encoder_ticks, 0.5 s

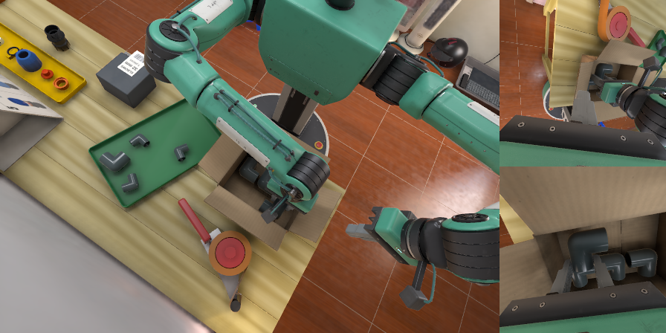R joints 106 -3 -97 82 108 -84 84, 513 162 78, -1 0 -100, 0 -100 0, 35. L joints 124 62 -102 100 128 -90 42, 534 305 233, 0 -42 -91, 1 -91 42, 0. Torso joints 449. Base. Camera 751 117 767, -37 -11 -92, -54 83 12
3258,2008,944,2985,3271,1089,3004,35,3459,2757,892,3184,3501,1028,2521,0,449,0,0,2048

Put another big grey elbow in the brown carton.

3218,2004,912,2997,3231,1127,3017,50,3459,2757,893,3184,3501,1027,2521,0,449,0,0,2048
